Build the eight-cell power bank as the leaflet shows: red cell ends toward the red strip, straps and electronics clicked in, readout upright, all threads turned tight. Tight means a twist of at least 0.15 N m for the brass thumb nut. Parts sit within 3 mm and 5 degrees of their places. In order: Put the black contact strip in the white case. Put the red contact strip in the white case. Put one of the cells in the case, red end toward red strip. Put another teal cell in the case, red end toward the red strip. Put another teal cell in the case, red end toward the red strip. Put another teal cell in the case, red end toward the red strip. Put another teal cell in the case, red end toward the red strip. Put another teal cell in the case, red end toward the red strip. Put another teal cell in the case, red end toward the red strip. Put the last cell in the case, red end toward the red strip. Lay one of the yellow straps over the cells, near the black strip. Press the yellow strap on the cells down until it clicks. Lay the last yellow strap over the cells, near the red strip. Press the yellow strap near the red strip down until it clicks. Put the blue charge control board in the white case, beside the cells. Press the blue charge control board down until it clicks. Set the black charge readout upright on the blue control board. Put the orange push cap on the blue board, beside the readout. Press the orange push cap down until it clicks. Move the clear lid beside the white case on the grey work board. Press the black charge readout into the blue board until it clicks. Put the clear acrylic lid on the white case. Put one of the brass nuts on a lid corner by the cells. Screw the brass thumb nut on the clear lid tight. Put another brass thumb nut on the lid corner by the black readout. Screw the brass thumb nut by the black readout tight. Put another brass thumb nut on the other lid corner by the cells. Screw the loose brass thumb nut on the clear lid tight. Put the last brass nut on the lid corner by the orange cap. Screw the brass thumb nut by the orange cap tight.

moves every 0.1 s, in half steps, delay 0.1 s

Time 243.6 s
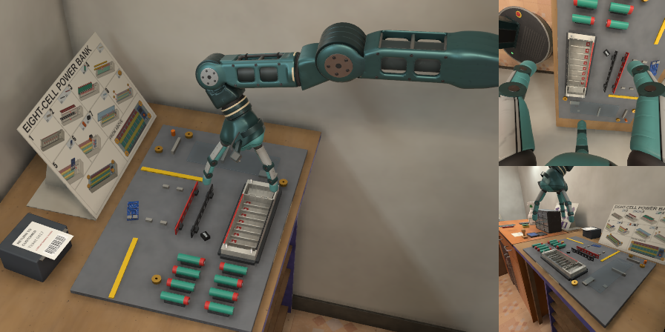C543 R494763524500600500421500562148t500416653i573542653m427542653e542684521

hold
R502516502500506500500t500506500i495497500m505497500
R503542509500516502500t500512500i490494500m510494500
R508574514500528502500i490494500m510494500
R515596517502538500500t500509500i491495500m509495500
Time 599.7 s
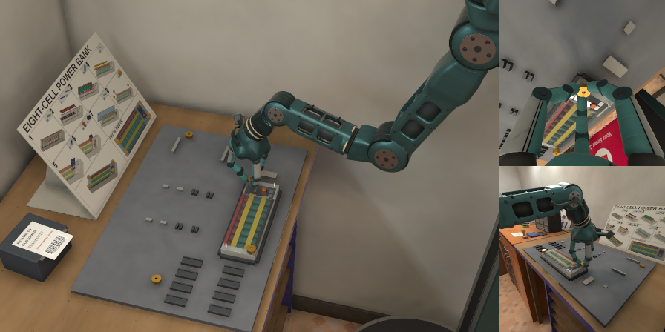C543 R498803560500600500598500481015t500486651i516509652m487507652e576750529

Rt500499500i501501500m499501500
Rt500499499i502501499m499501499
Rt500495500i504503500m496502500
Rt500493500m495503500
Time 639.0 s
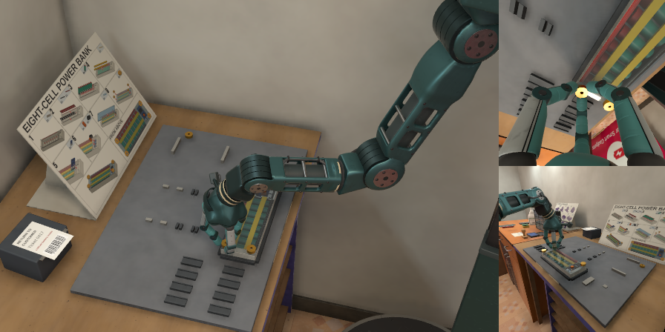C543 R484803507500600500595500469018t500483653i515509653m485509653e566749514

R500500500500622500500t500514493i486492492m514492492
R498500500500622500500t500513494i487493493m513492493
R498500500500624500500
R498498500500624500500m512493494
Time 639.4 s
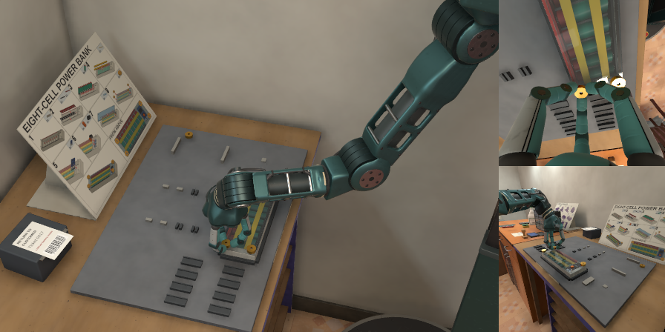C543 R484803506500600499539499408015t500483652i513508652m486508652e555743508

R500498500500624498500
R498498500500622498500
R498498500500622498500
R500498502500624500500
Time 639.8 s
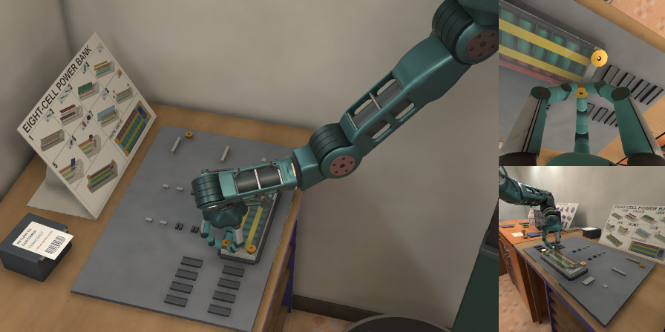C543 R484803506500600500453500412015t500483653i513508652m486508652e539730506

R502498502500624502500
R502498502500622500500i489492493m511492493
R502498502498624498500i489492493m512492493e479478541
R500498502498624498500i489492493m511492493
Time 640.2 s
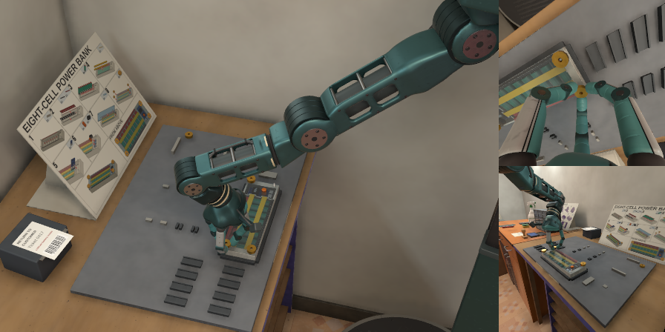C543 R484803506499600500402499481016t500483653i513508652m486508652e526716510

R500500502498622500500i489492493m511492493
R502498502500622502500i489492494m511492494
R502498500500622502500i489492494m511492494
R502500500500624500500i489492494m511491494
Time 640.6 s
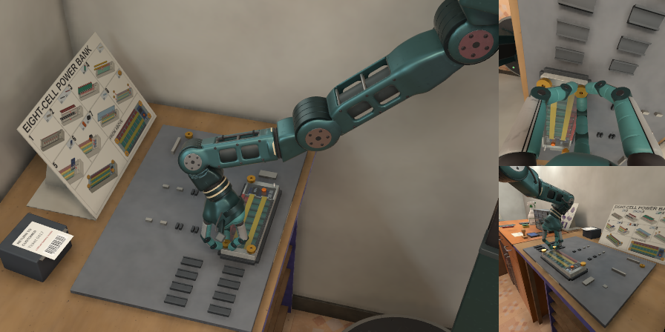C543 R484803507500600501423500564015t500483653i513508652m486508652e534727519

R502500500500624500500i489491494m511491494
R502498500500624502500i489491494m511491494
R502498498500622502500i489491493m511491493
R502498498500624502500i489491493m511491493
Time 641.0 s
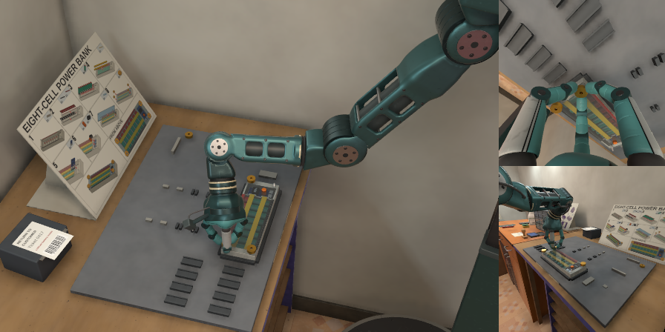C543 R484803507500600501501499600016t500483653i513508652m486508652e550741521

R502500498500622500500t500513494i489491493m511491493
R500500498500618500500i489491493m511491493
R500498498500614502500i489491493m510491493
R500498498502580502500i490491493m510491493
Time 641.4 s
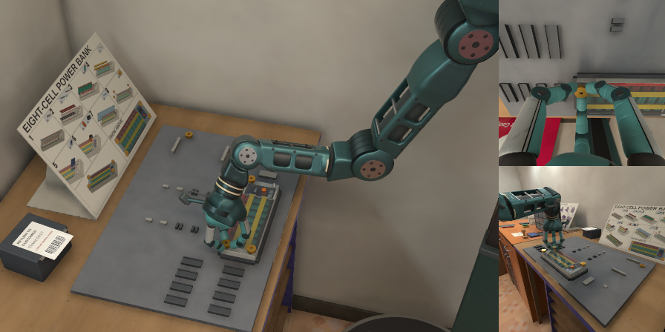C543 R484803507501600500577499564015t500483653i513508652m486508652e563749519

R498498498502538502500i490490493m510491493
Ri489490493m510491494
Ri489490493m510490494
Rt500511495i490491494m509491495
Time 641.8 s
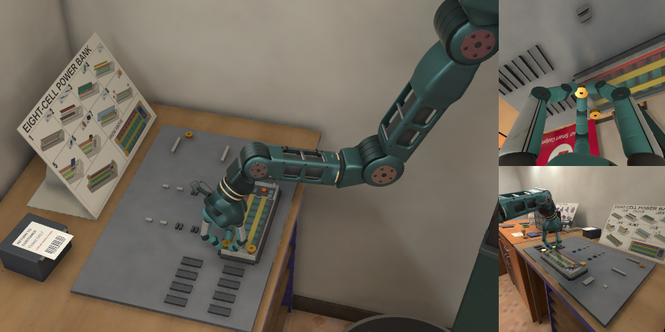C543 R485803507500600499595501531016t500484653i514508652m486508652e567750517

R498498500500490498500t500505498i496496498m504496498
R498498500500478498500t500499500i501500500m500500499
R500498500502446498500t500499500m499501500
R500498500502412500500t500498500i501501500m499501500
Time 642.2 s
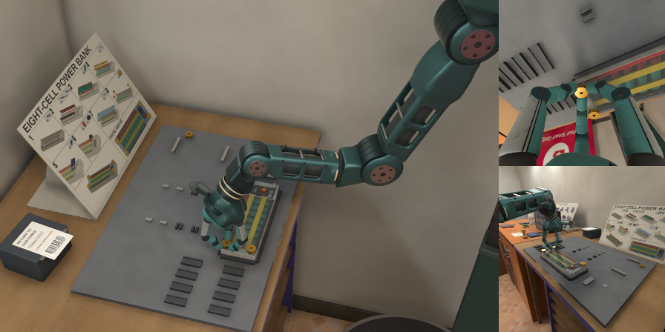C543 R484803507500600499593500537017t500483653i514508653m485509652e566750518

R500498500500388500500t500498500i501501500m498501500
R500500500500380500500t500497500i503502500m497502500
R500500502500378500500t500497499i503501499
R500500502498378500500m499501500
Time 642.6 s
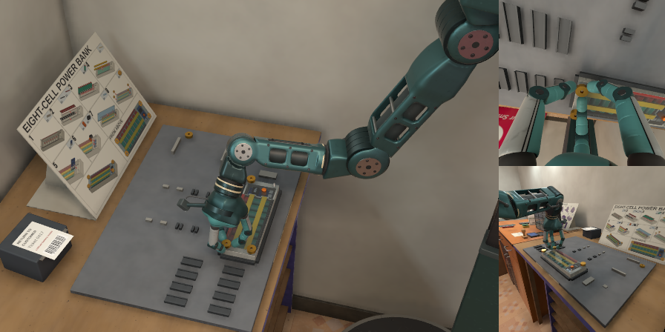C543 R485803506500600501545499589022t500480653i517510653m483510652e559746521

R498498500498378500500
R498498500500378500500m499500500
R498500498500378498500
R500500498500378498500
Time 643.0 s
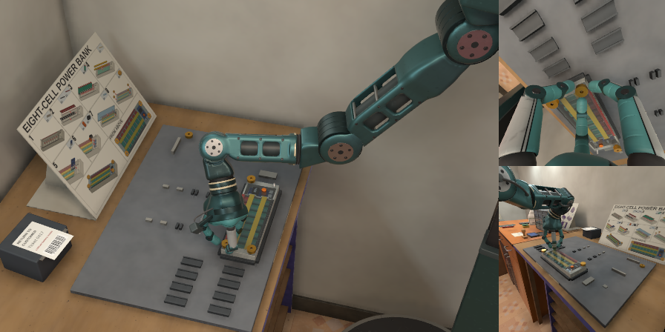C543 R484803507499600500459499591026t500478652i518511652m482510652e543736521

R500498498500378500500
R500500498500378500500
R500498498500378500500
R502498498500378498500
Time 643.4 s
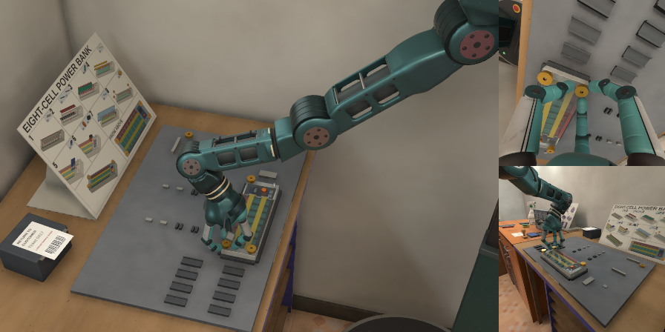C543 R484803507499600500404499527027t500478652i518511652m481511652e529721515

R504500499500378498500
R502500500500378500500
R504502501502380500500
R504500501502378500500
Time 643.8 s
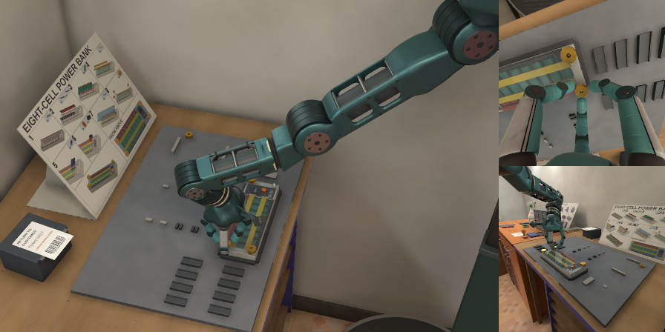C543 R484803506500600499418499443027t500478652i518511652m481511652e531722508

R502502500500378500500
R502502500500378500500
R502500500500378502500
R504500501502378502500
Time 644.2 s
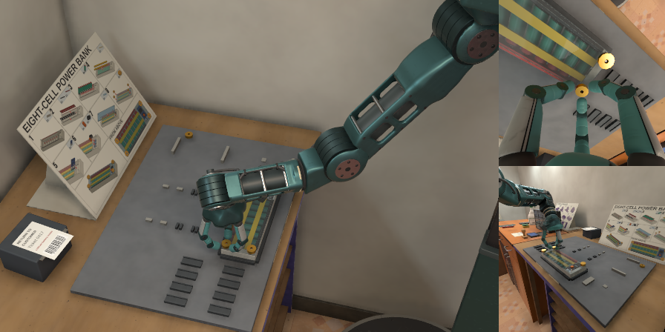C543 R484803506500600499491499400027t500478652i518511652m481511652e546737506

R504500501502378500500
R502500500500378500500
R500500502500380500500
R500502502500382502500
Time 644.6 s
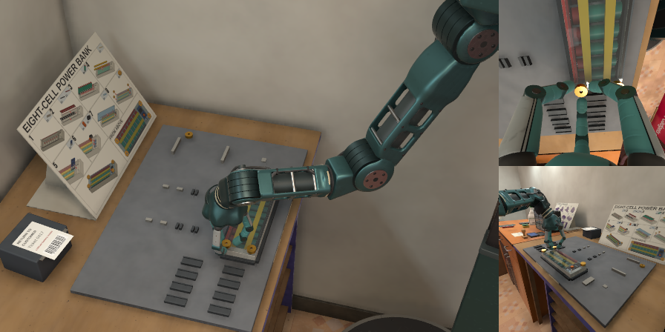C543 R485803506501600500571499430027t500478652i518511652m481511652e561747510

R500500502500408502500
R500500502500454502500
hold
R500500500
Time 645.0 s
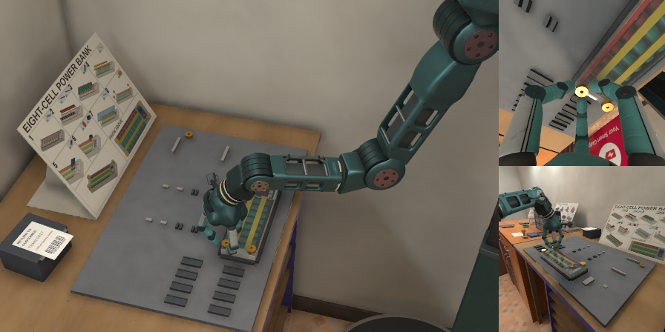C543 R484803506500600500599500485027t500478652i518511652m481511652e567750515

hold
hold
R500502500500502500500t500502500i499499500m502499500
R500502500500504500500t500508500i494497500m507496500
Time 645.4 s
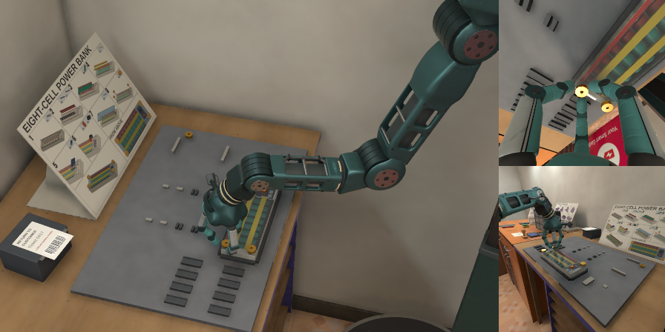C543 R484803506500600500599500485027t500478652i518511652m481511652e567750515

R500502500500512500500t500502500i499500500m501499500
R500502500500526500500t500504499i494497498m506497498
R502502500500562498500t500501500i499500500m502499500
R502502500500596498500t500506498i494496498m507496497
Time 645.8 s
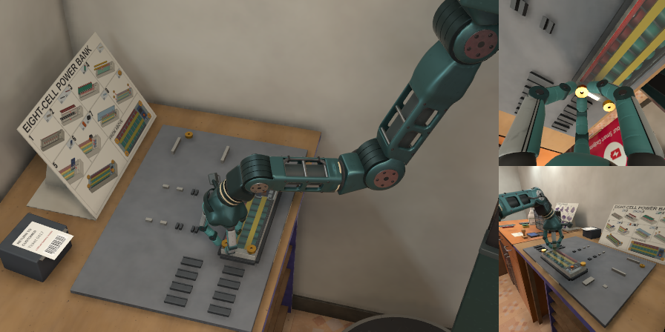C543 R484803506500600500597500476020t500482652i516509652m484509652e567750514

R500500500500614500500t500509497i491495496m511494495
R498500500500620500500t500512494i488493493m514492492
R498500500502620500500t500511495i489494494
R500500500502618500500
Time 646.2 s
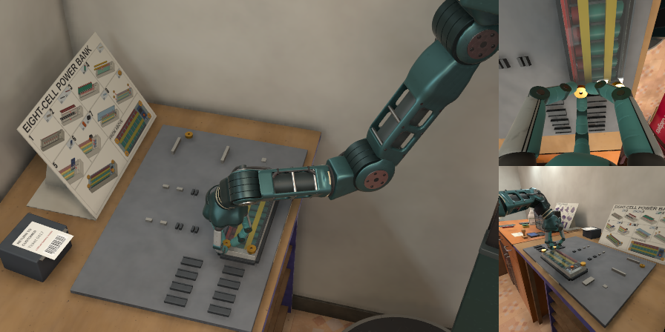C543 R485803506500600499554499416016t500483652i513508651m486508652e558745509

R500498502500618500500
R500498502498618498500
R500498502500618498500
R500498502500618500500
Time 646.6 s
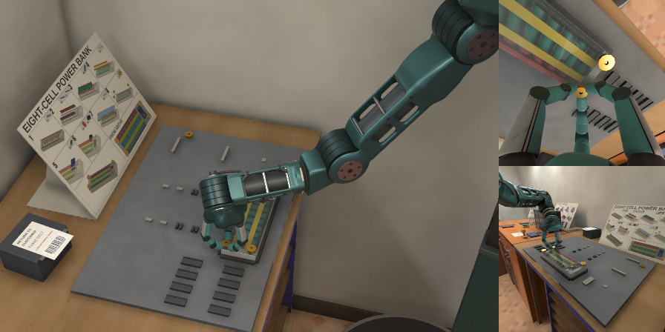C543 R484803506500600499472499404016t500483652i513508651m486508652e543734506

R500498502500618500500
R502498502500618500500
R502498502500618500500
R502498502498620500500
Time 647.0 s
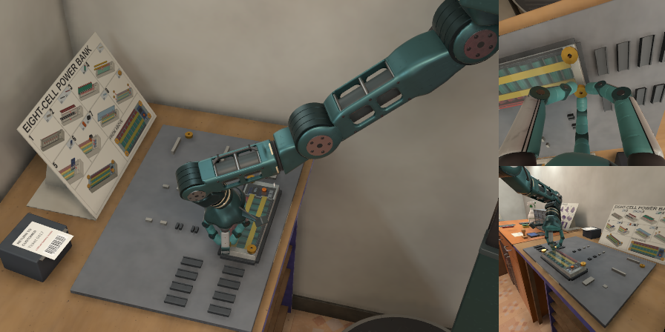C543 R484803506499600500409499458016t500483652i513508651m486508652e529719509

R502500500498620500500
R502498500498618500500
R502498500498618500500
R502500500498618500500
